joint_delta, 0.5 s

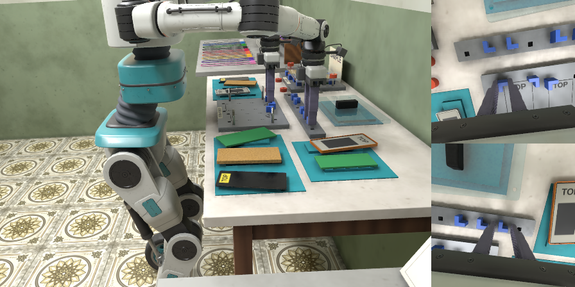R joints 92 25 -105 82 -86 77 55, 519 -126 30, 0 -1 -100, 1 -100 1, 38. L joints 105 27 -120 105 -82 65 73, 428 111 31, 0 0 -100, 1 -100 0, 23. Torso joints 348. Base. Camera 247 -1225 437, -2 92 -40, 100 0 -5

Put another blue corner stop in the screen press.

R500501500503500500502481 L499500499500499499501515 B500500500
